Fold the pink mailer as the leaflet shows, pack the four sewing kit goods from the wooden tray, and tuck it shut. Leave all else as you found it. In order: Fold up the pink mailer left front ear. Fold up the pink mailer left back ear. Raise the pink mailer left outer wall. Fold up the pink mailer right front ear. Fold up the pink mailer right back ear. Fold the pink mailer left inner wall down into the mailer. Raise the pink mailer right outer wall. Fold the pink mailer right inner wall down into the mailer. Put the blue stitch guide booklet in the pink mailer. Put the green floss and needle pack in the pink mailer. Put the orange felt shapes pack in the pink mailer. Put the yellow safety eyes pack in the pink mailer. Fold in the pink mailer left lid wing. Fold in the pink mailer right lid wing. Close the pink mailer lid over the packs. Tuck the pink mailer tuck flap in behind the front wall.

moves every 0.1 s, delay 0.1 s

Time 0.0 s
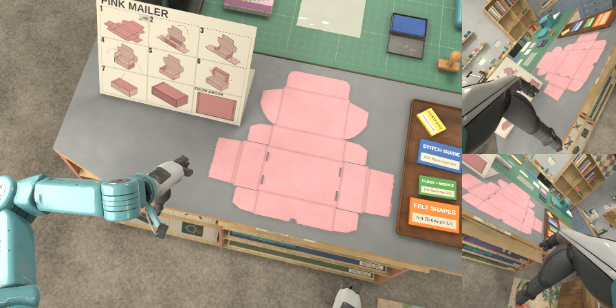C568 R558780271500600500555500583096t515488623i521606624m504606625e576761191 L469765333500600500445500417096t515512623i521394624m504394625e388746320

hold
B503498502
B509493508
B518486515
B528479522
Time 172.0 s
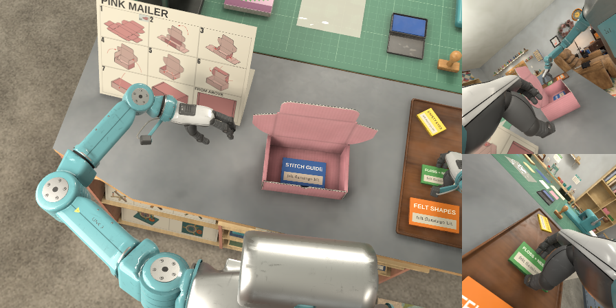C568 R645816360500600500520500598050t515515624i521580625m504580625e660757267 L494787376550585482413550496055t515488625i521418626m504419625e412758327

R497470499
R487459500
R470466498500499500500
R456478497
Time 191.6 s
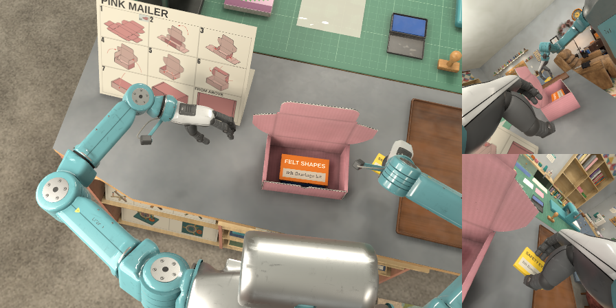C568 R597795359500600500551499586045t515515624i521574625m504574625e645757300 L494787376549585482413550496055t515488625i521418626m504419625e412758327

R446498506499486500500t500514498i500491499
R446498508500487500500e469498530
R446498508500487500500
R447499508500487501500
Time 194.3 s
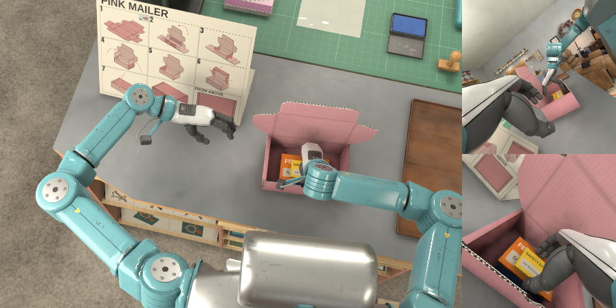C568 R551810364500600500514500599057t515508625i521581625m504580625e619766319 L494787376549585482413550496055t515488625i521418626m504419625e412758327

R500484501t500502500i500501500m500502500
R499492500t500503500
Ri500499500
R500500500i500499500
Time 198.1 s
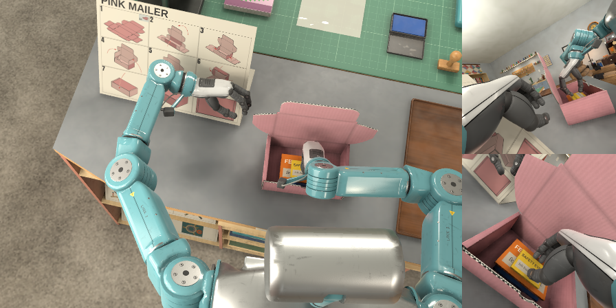C568 R552807363500600500514500599025t515527624i521567625m504567625e621766331 L507792396559575469419557485023t516471623i521434624m504432624e445768342

R500512500
R500512500
hold
R501512500t501499500
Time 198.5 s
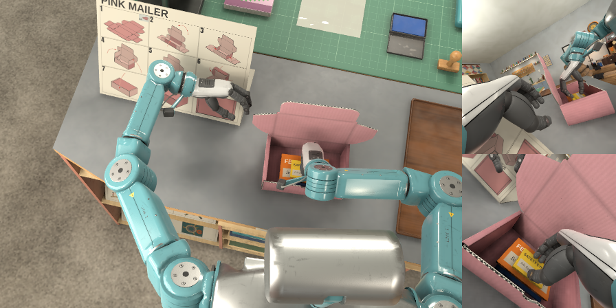C568 R551808363499600501514499599025t514527624i521567625m504567625e621767331 L507791396559575469419557486030t515475624i521431625m504431625e445768342

hold
R501512499
hold
Rt501504500i500498500m500499500
Rt501508499i500496499m500498499
L500500502
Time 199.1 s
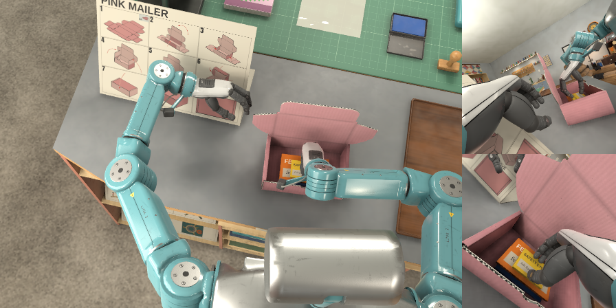C568 R551809364499600501514499599025t514526624i521567625m504567625e621767331 L507792396559575469419557485030t515475624i521431625m504431625e445768342

hold
Rt502505499 L500501502
R502511501500500499500t502503500m500500501
Rt502502500i500500501 L500501502
hold
Rt501502500i500501500m500501500 L507501495501501499500
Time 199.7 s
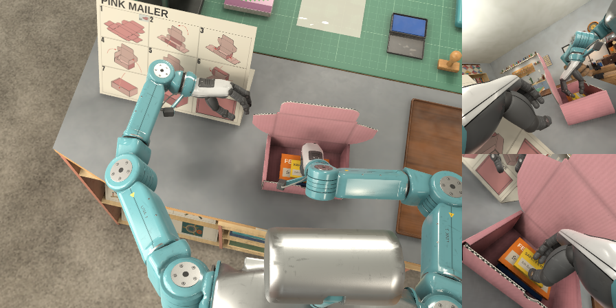C568 R551809363499600500514500599020t514529623i521563624m504565624e621767331 L507791396559575469419557485030t515475624i521431625m504431625e445768342

Rt501501500i500503500 L519501483502503498500
Rt501501501i500503501m500502501 L522501472505503496500
Rt501500501 L514500467509501492500
Rt501501501i500502501 L507499469513497490500
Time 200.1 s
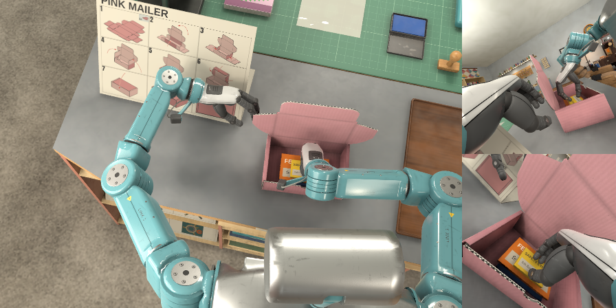C568 R551809363499600500513500599020t514529623i521563624m504565624e621767331 L514792388561574472421561491030t515475624i521431625m504431625e438773336

Rt501500500 L508498475514493491500
L512497479514491492500
Ri500503501 L515497482514490492500i501498501
Rt501499501 L520499483514490493500i501497501
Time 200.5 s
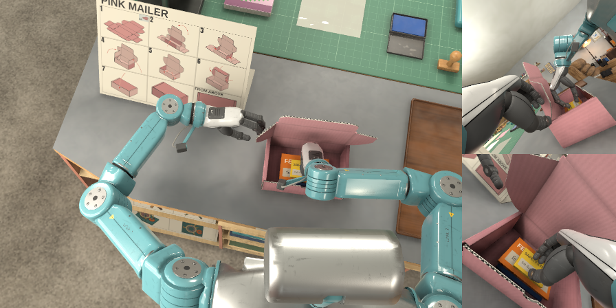C568 R551809363499600500514500599020t514528623i521563624m504565625e621767331 L517791379570570490429570497028t515475624i521433624m504431625e429777326

Rm500502501 L527500482515490494500i501496501
Ri500504501 L533501488515490497500i501495501
L536502500514490502500i500499500m500496501
L532501514511490505500
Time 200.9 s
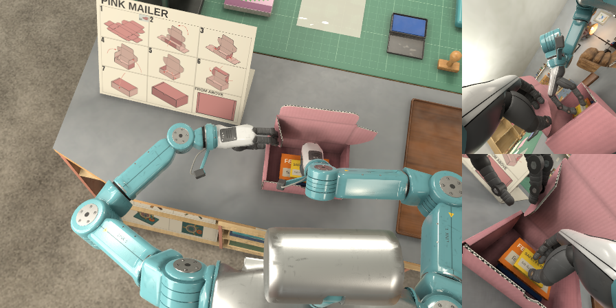C568 R551809363499600500514500599020t514529624i521563625m504565625e621767331 L527790373575564516435576502029t515475624i522430625m504434624e426781319

L523499523509491505500m500496502
L513499521506494504500
L505500513i500501500m499496502
Lm499497501
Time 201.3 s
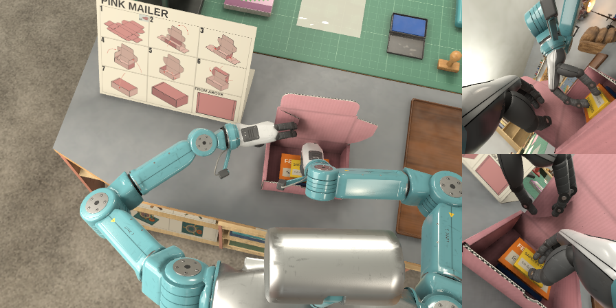C568 R551809363499600500514500599020t514529624i521563625m504565625e621767331 L537790380568566533430571504030t515476624i521430625m505431625e430779325

hold
hold
hold
L495501493498502499500
L486499478493506497500
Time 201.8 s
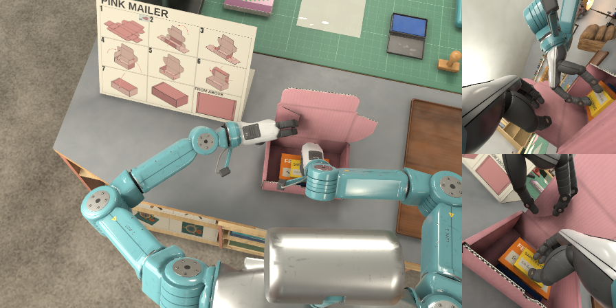C568 R551809363499600500514500599020t514529624i521563625m504565625e621767331 L537790380568566534429571504030t515476624i521431625m504430626e430779325

L477496468491508499500m500499500
L473493468491505505500
L473491472492502511500m500500499
L473490475492500515500m500501499
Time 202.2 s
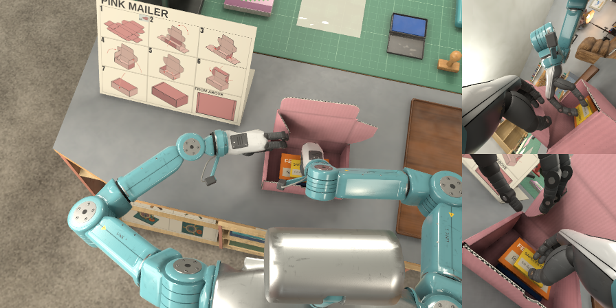C568 R551809363499600500514500599021t514529624i521564625m504565625e621767331 L528788368567571521427569501031t515476624i521431625m504429626e419772317

L478492482494500513500m500502499e482463490
L488497492497500507500
Lm500501500
hold
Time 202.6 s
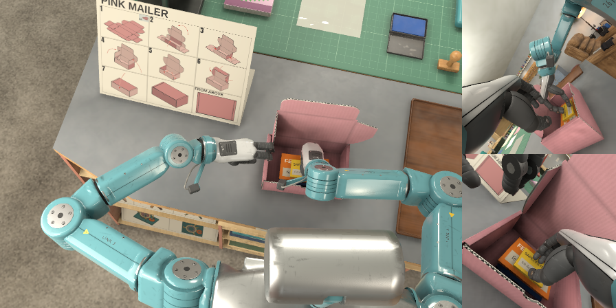C568 R551809363499600501514500599021t514529624i521564625m504565625e621767331 L520785361556581517418557497030t515476624i521431625m504430625e415762314

hold
hold
R501507500
R501502500t501497501m500502501
R501497501t501496501i500504501m500503501
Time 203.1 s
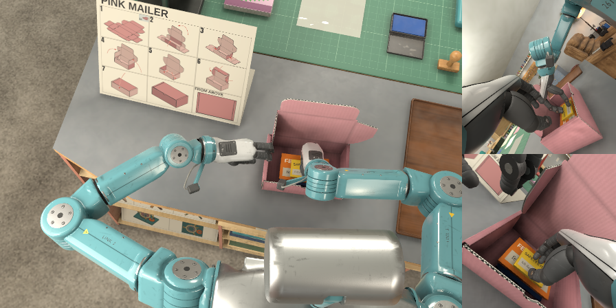C568 R551809363499600500514500599021t514529624i521564625m504565625e621767331 L520785361556581516418557497030t515476624i521431625m504430625e415762314

R501491500500499499500i500505500m500504500
R502481496502492500500t500497500
R504473492503486500500 L502501500499500501500
R508472491504483501500e526482494 L514504500497497506500
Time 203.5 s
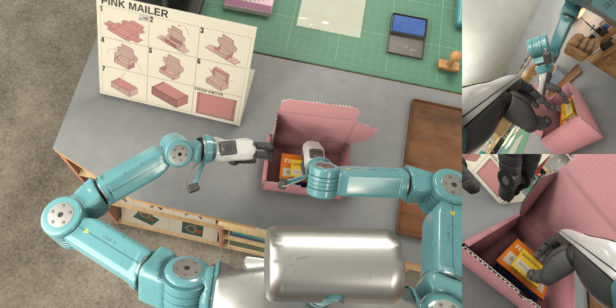C568 R552803362500600502506498600029t515525624i521569625m504569625e624763330 L520785361556581516418557497030t515476624i521431625m504430625e415762315

R512475492504482502500 L527507500495494512500
R519482494504482504500 L534508500495492514500
R525488495505483505500 L535508500495491514500
R529491495506483506500 L533509501494491514500
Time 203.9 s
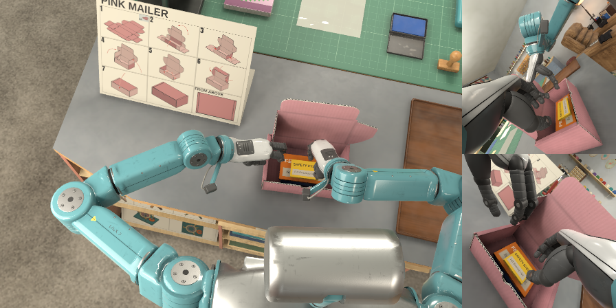C568 R558794360495600508481492598030t515524624i521569625m504570625e640759323 L530789361541590515411543486030t515476624i521431625m504430625e424760328

R531494496506484507500 L532510502494491514500
R533496497505484508500 L530512503494490514500
R533496497505484508500 L527514504494490514500
R532495496505483508500 L524517504493490513500
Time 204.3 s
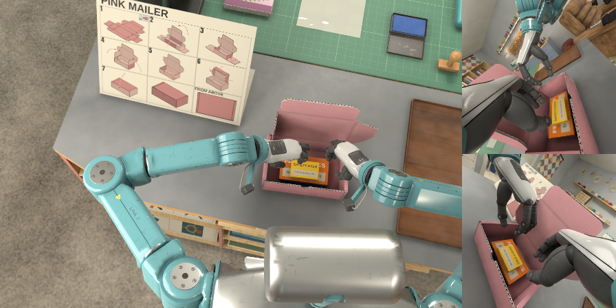C568 R569791358484598513462482591030t515524624i521569625m504570625e656760309 L541793362523597511407525473030t515476624i521431625m504430625e437761339

R531495496505483508500 L521520505493490512500
R532495498505484508500 L518526505493491510500
R532497500505484508500 L514530504495492508500
R530498503505484508500 L508525502497495505500
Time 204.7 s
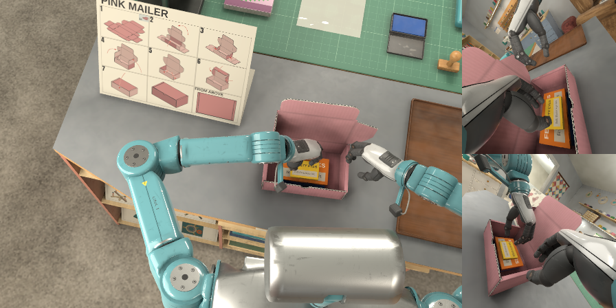C568 R584788357469594515443469576030t515524624i521569625m504570625e670755285 L550803364503600501410503457030t515476624i521431625m504430625e456764348

R528499506504484509500 L502516500
R527500510502484509500 L500512500
R525502514501484509500 L499512500
R523504519500483510500 L499513500
